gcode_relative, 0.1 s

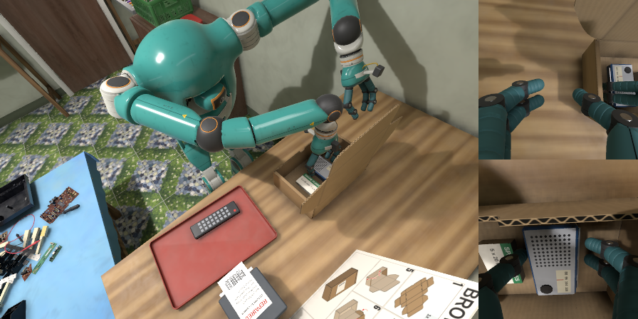R 544 149 846, 9 -1 -100, 0 100 -1, 72, tips 0 -48 145, 12 41 146, -12 41 147. L 532 319 958, 50 -7 -86, -4 -100 6, 35, tips 0 27 146, 12 -25 146, -12 -25 147. Base. Camera 778 -247 1523, -53 25 -81, 61 78 -16

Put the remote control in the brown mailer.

T1 G91 G1 X0.2 Y0.0 Z12.0 A0.0 B-0.9 C0.0 S68.2
T2 G91 G1 X0.0 Y0.0 Z0.0 A0.0 B0.0 C0.0 S35.9
